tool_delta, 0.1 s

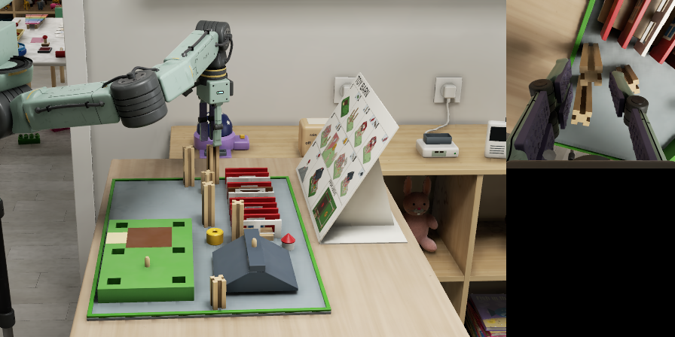R -85 685 1924, 0 100 0, 44 0 -90, 38. Base. Camera 815, 1 37 93, 100 -2 0

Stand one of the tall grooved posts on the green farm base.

R500500520500500500500 B500500500
